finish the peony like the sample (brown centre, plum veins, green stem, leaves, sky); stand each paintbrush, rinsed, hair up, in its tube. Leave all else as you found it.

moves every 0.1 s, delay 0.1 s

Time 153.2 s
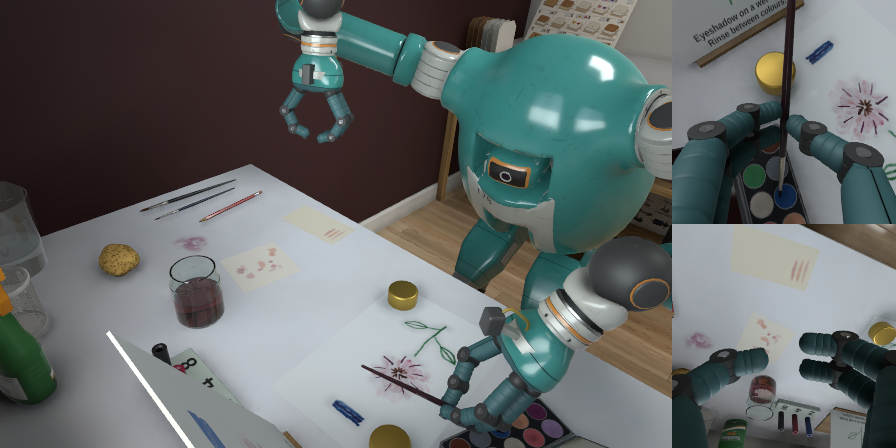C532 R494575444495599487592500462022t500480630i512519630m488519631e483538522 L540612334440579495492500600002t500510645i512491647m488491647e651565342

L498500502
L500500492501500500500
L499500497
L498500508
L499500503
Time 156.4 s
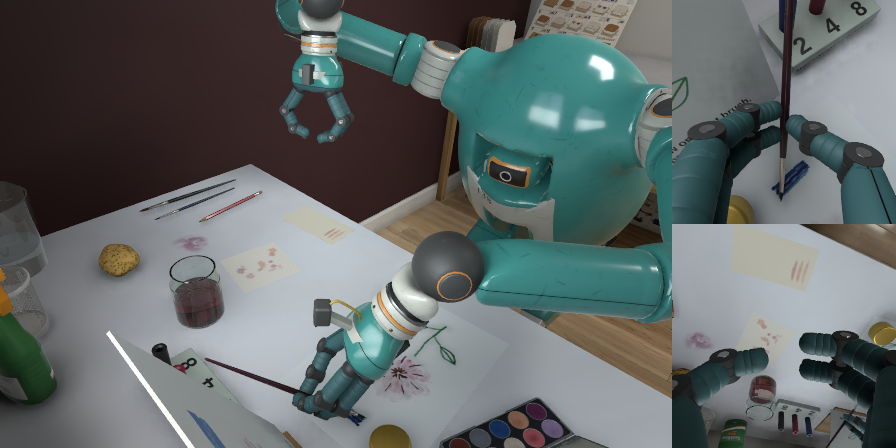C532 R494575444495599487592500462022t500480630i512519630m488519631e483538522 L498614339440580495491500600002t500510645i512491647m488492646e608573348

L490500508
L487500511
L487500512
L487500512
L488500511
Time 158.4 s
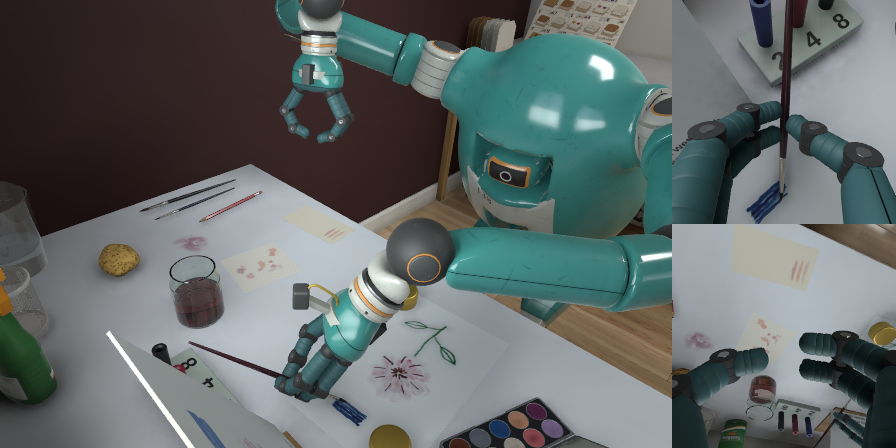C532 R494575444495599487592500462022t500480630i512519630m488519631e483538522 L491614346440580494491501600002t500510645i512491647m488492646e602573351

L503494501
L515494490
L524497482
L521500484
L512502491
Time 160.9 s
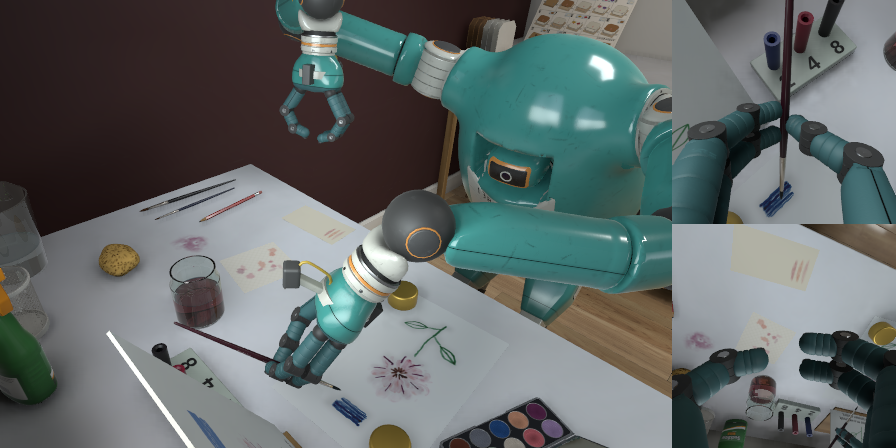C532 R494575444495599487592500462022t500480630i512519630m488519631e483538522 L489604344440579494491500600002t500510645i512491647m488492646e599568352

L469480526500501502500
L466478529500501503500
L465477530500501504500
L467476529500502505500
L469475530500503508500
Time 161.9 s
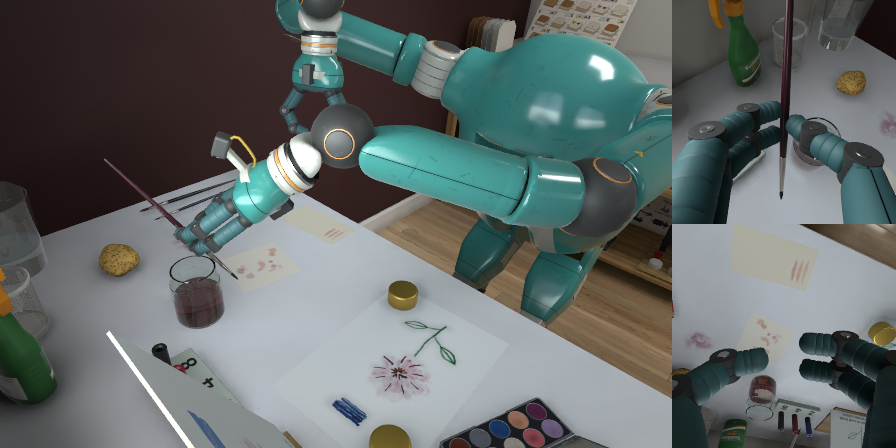C532 R494575444495599487592500462022t500480630i512519630m488519631e483538522 L458578375417555503503499600002t500510645i512491647m488492646e580561368

L477494531500505518500
L481499524500503513500
L487501515500502508500
L494501507
Lt500487494i500512494m500511495
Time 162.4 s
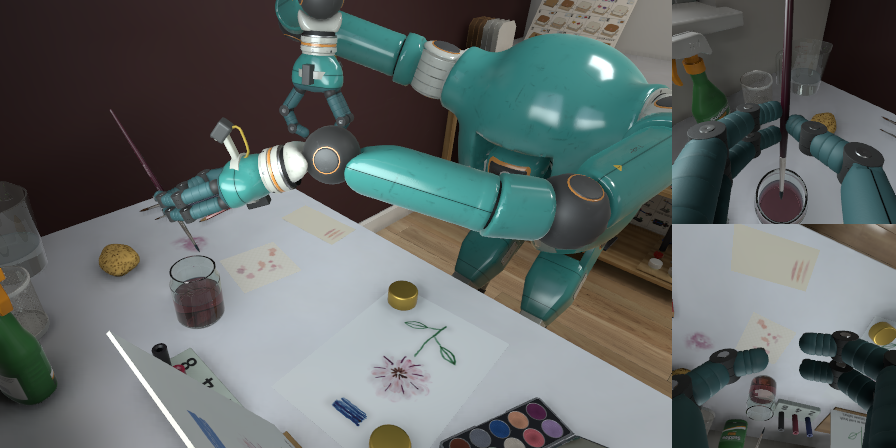C532 R494575444495599487592500462022t500480630i512519630m488519631e483538522 L448575388406533510511501599002t500510645i512491647m488492646e577568372

L500501500500500501500
L500500500
hold
hold
hold
L499509500
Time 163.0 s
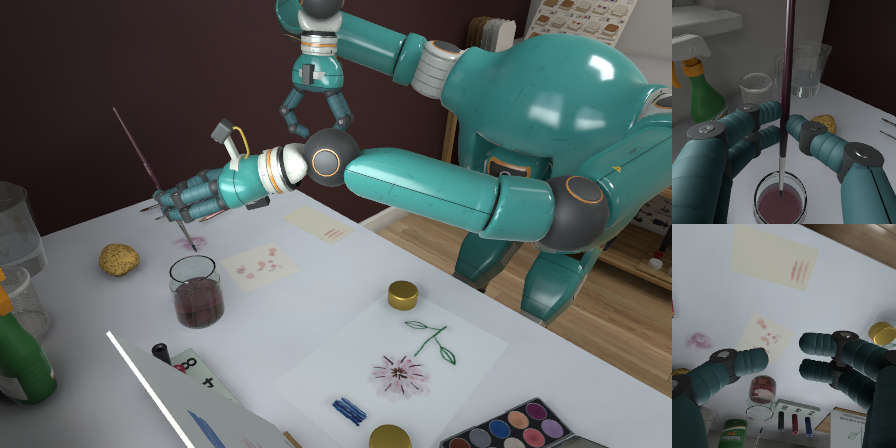C532 R494575444495599487592500462022t500480630i512519630m488519631e483538522 L448575388406532510511501599002t500510645i512491646m488491646e576569372

L499519500500500499500
L500530500
L500535499
L500539499
L500536499
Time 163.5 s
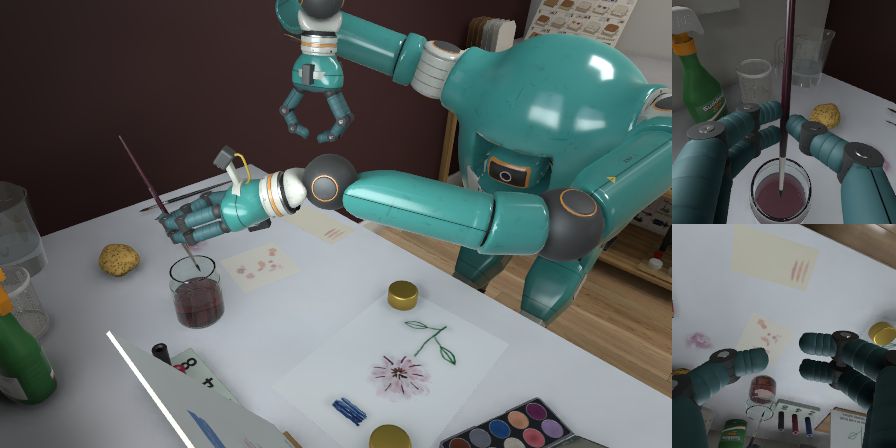C532 R494575444495599487592500462022t500480630i512519630m488519631e483538522 L448589388406533510511501599002t500510645i512491646m488491646e577577373

L503523496
L505508494
L498500502
L491500513
L497499505
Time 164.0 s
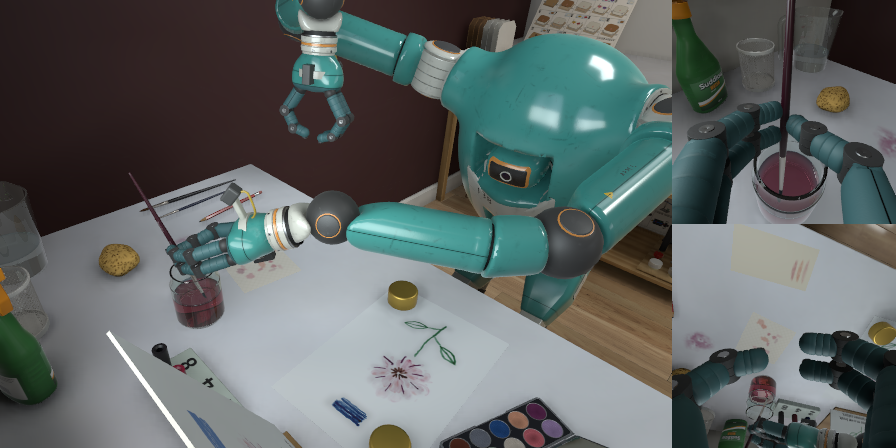C532 R494575444495599487592500462022t500480630i512519630m488519631e483538522 L449597387406533510511501599002t500510645i512491646m488491646e578580373

L508499490
L503500495
L493500509
L497500505
L507500490
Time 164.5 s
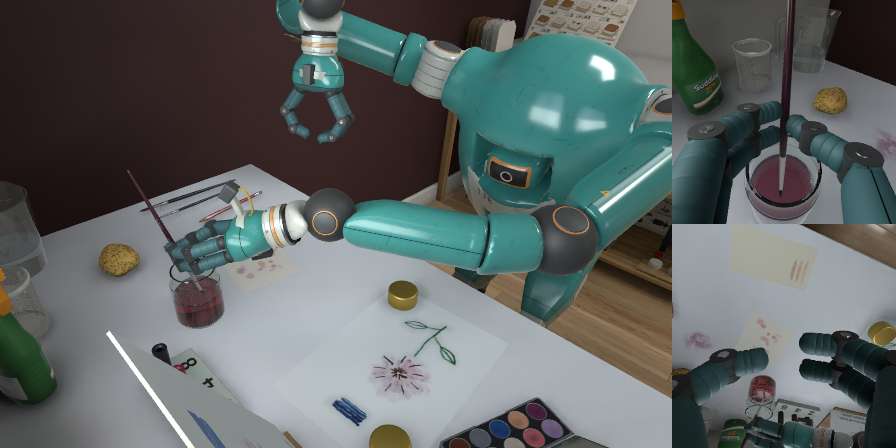C532 R494575444495599487592500462022t500480630i512519630m488519631e483538522 L447597389406533510511500599002t500510645i512491646m488491646e577580374

L503500495
L493500509
L497500505
L507500491
L503500496
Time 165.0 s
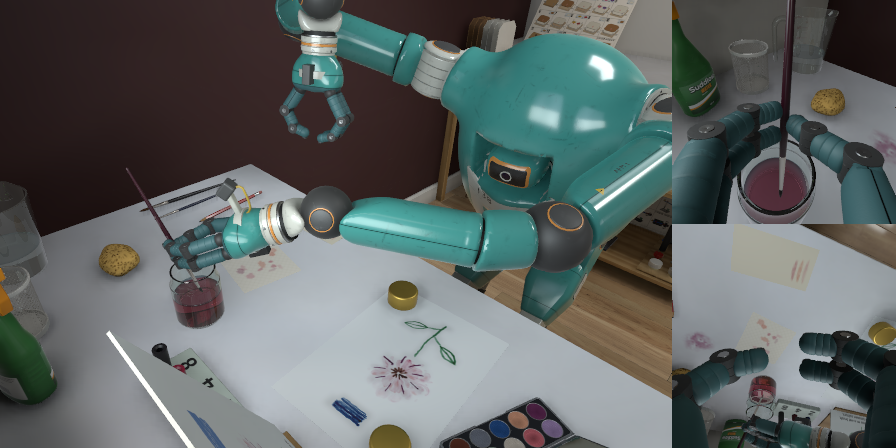C532 R494575444495599487592500462022t500480630i512519630m488519631e483538522 L447597389406533510511501599002t500510645i512491646m488491646e577580374

L493500509
L497500505
L507500490
L503500495
L493500509
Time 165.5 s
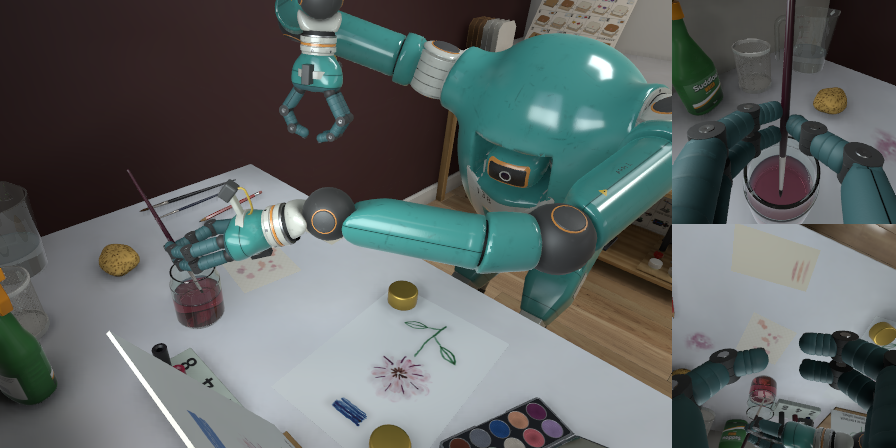C532 R494575444495599487592500462022t500480630i512519630m488519631e483538522 L449597386406533510510501599002t500510645i512491646m488491646e578580373

L497500506
L507500490
L503500495
L493500509
L497500506
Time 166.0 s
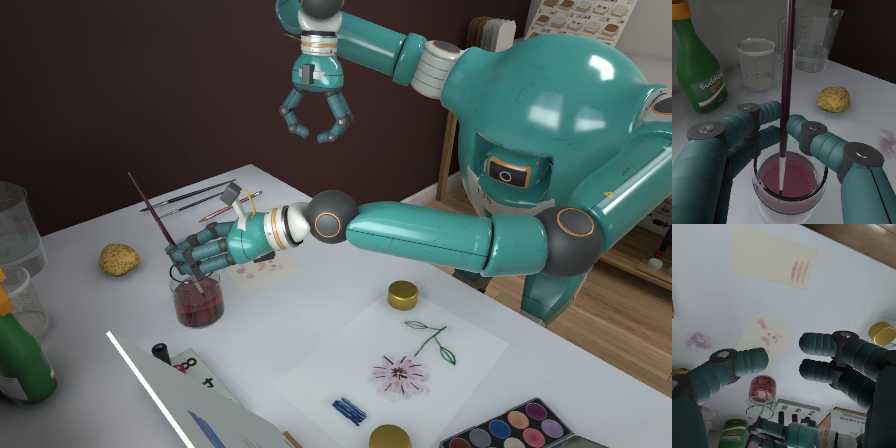C532 R494575444495599487592500462022t500480630i512519630m488519631e483538522 L448597388406533510511500599002t500510645i512491646m488491646e577580374

L507500490
L503500495
L493500509
L497500506
L507500490
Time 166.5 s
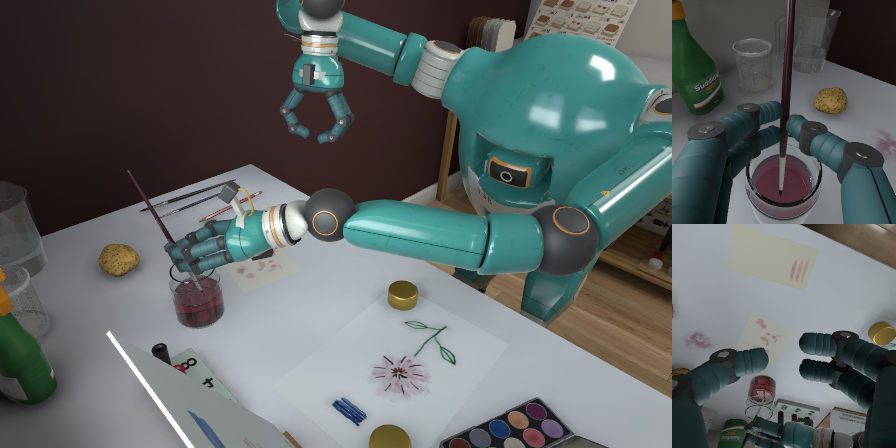C532 R494575444495599487592500462022t500480630i512519630m488519631e483538522 L447597389406533510511500599002t500510645i512491646m488491646e577580374

L503500495
L493500509
L497500506
L507500490
L503500495
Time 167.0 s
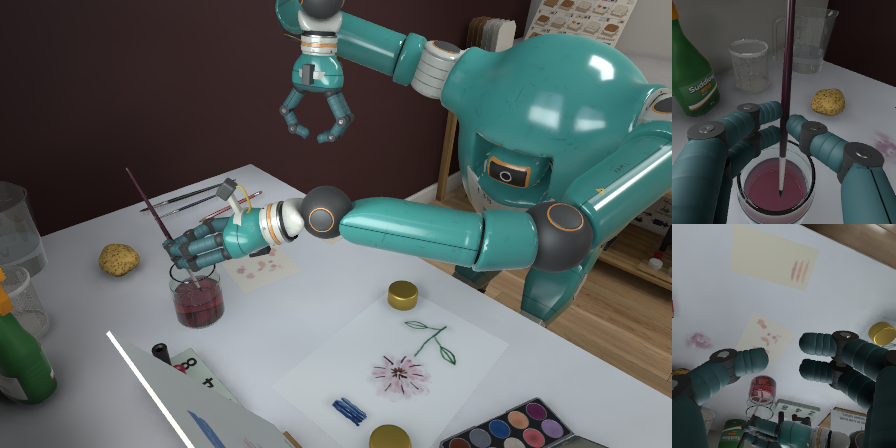C532 R494575444495599487592500462022t500480630i512519630m488519631e483538522 L447597389406533510511501599002t500510645i512491646m488491646e577580374

L492497511
L491480513
L499462501
L504454495
L504457495
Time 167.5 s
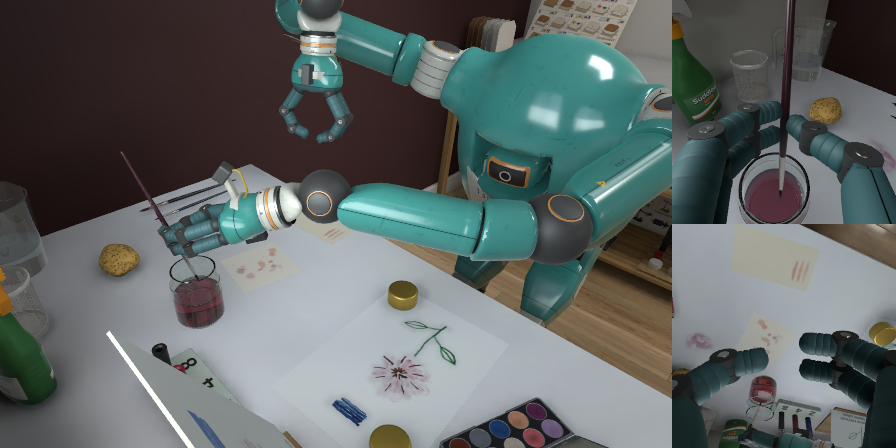C532 R494575444495599487592500462022t500480630i512519630m488519631e483538522 L446588390406533510511501599002t500510645i512491646m488491646e576576374

L502467497
L502478498
L501490498
hold
hold
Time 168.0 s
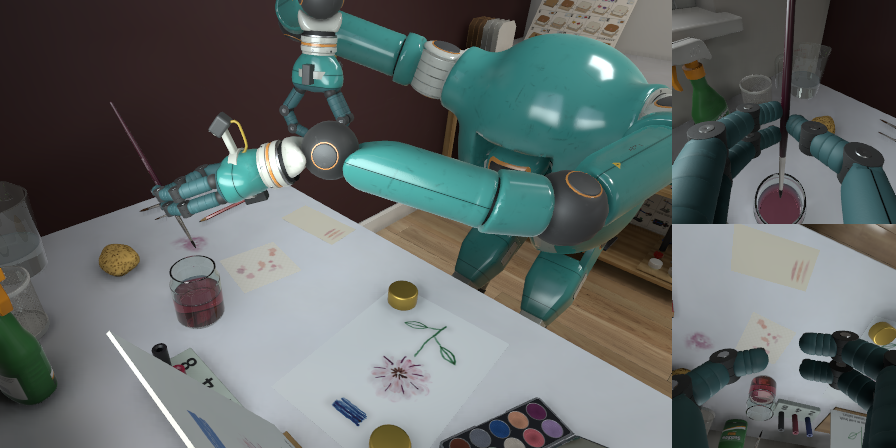C532 R494575444495599487592500462022t500480630i512519630m488519631e483538522 L448573388406533510511501599002t500510645i512491646m488491646e576567372

L500500501
L501500500501500500500
L504499495508499501500
L508498490516498502500
L513496486525497503500
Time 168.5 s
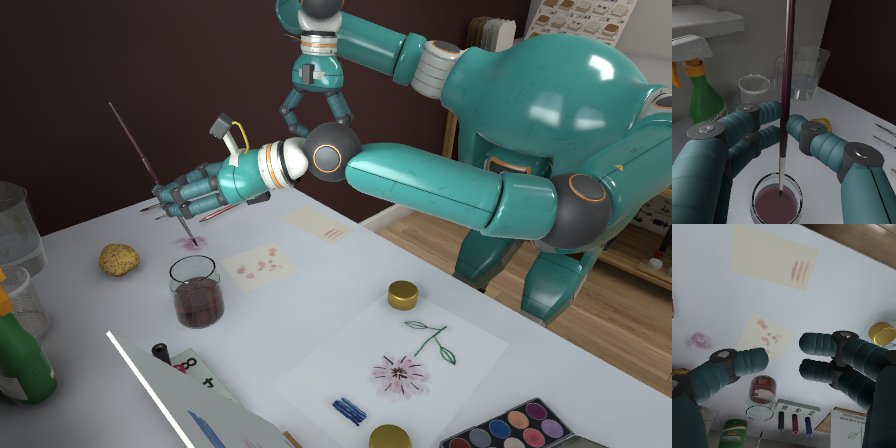C532 R494575444495599487592500462022t500480630i512519630m488519631e483538522 L449573387406532511510493599002t500510645i512491646m488491646e577568371

L517495482532496503500
L518494481535497502500
L518494480535498501500
L516495480536499500500
L515496481536499499500
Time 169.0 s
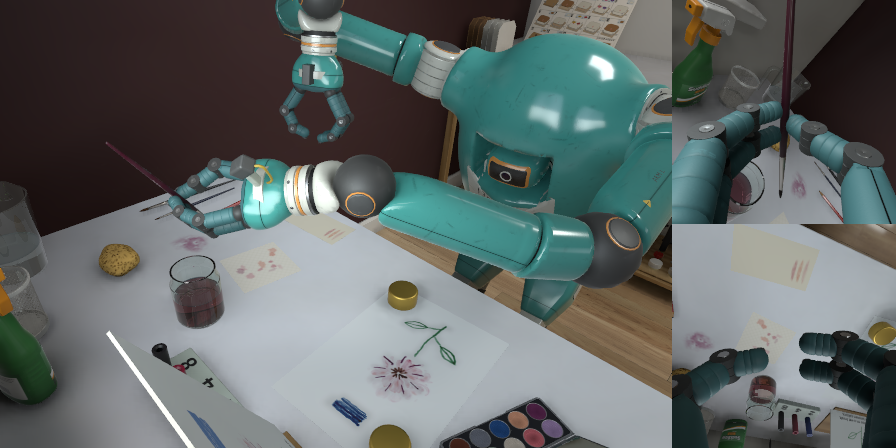C532 R494575444495599487592500462022t500480630i512519630m488519631e483538522 L458570377404519521505438578002t500510645i512491646m488491646e585577364

L512496482535498498500
L509497483535497498500
L507499483535497497500
L505499484534496496500
L503499484535495496500i500511495
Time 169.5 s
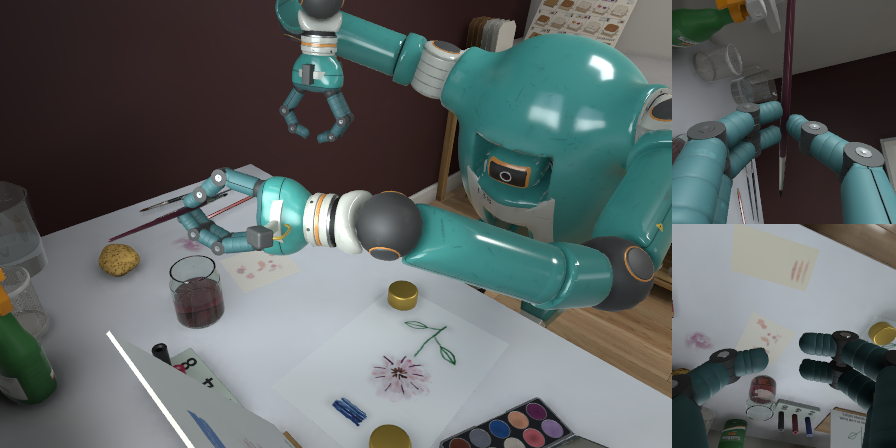C532 R494575444495599487592500462022t500480630i512519630m488519631e483538522 L463568368404508526498403524002t500510645i512491646m488491646e590585362

L502499484534494495500
L500501484534494494500
L498501484534494494500
L497502485535494495500
L497502485535493495500
